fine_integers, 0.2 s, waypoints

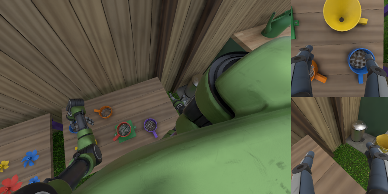R 317 -483 125, 55 -59 -60, -78 -62 -10, 126, tips 0 -75 146, 12 74 147, -12 74 147. L 484 304 124, -32 6 -95, 26 96 -2, 126, tips 0 75 146, 12 -74 147, -12 -74 147. Base. Camera 87 -30 987, 39 -22 -90, -49 -87 0
31654,-48348,12497,22793,-11631,12097,12610,0,-7484,14559,1152,7361,14675,-1151,7361,14675,48368,30410,12374,-3773,-27860,-274,12610,0,7521,14568,1152,-7380,14684,-1151,-7410,14694,0,0,0

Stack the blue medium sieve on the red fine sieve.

31688,-48362,12476,22791,-11633,12106,12610,0,-7483,14560,1152,7360,14675,-1151,7360,14675,50512,33502,11597,-7023,-27389,-1005,12610,0,7514,14572,1151,-7373,14690,-1152,-7403,14700,0,0,0
